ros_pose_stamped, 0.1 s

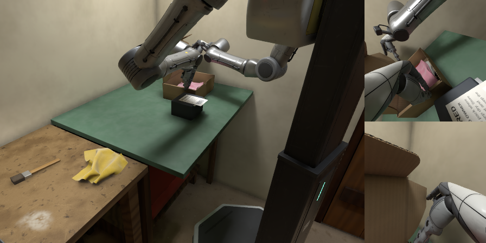R 751 -271 972, 67 24 -71, 70 -53 48, 72, tips 9 -10 133, 16 108 136, 6 47 80, -11 44 72. L 535 -45 893, 14 5 -99, -37 93 -1, 0, tips 17 -41 134, 18 -59 135, 7 -48 71, -11 -46 63. Base. Camera -305 725 1350, 65 -58 -50, -65 -76 3
right_pose: {position: {x: 0.7513, y: -0.2711, z: 0.9717}, orientation: {x: 0.791, y: 0.478, z: 0.375, w: 0.077}}
right_gripper: {position: 0.0717}
right_thumb: {thumb_x: 0.0087, thumb_y: -0.0103, thumb_z: 0.1329}
right_index: {index_x: 0.0164, index_y: 0.1080, index_z: 0.1355}
right_middle: {middle_x: 0.0063, middle_y: 0.0470, middle_z: 0.0801}
right_ring: {ring_x: -0.0106, ring_y: 0.0435, ring_z: 0.0716}
left_pose: {position: {x: 0.5353, y: -0.0454, z: 0.8928}, orientation: {x: -0.186, y: 0.980, z: 0.011, w: 0.072}}
left_gripper: {position: 0.0000}
left_thumb: {thumb_x: 0.0170, thumb_y: -0.0411, thumb_z: 0.1341}
left_index: {index_x: 0.0182, index_y: -0.0594, index_z: 0.1350}
left_middle: {middle_x: 0.0070, middle_y: -0.0476, middle_z: 0.0713}
left_ring: {ring_x: -0.0108, ring_y: -0.0457, ring_z: 0.0635}
base: {forward: 0.0000, left: 0.0000, turn_left: 0.000}

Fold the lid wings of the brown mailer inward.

right_pose: {position: {x: 0.7561, y: -0.2690, z: 0.9695}, orientation: {x: 0.791, y: 0.478, z: 0.375, w: 0.077}}
right_gripper: {position: 0.0721}
right_thumb: {thumb_x: 0.0089, thumb_y: -0.0096, thumb_z: 0.1335}
right_index: {index_x: 0.0170, index_y: 0.1125, index_z: 0.1343}
right_middle: {middle_x: 0.0062, middle_y: 0.0468, middle_z: 0.0798}
right_ring: {ring_x: -0.0105, ring_y: 0.0430, ring_z: 0.0718}
left_pose: {position: {x: 0.5344, y: -0.0450, z: 0.8894}, orientation: {x: -0.185, y: 0.980, z: 0.011, w: 0.071}}
left_thumb: {thumb_x: 0.0230, thumb_y: -0.0639, thumb_z: 0.1249}
left_index: {index_x: 0.0215, index_y: -0.0371, index_z: 0.1248}
left_middle: {middle_x: 0.0069, middle_y: -0.0476, middle_z: 0.0714}
left_ring: {ring_x: -0.0108, ring_y: -0.0457, ring_z: 0.0634}
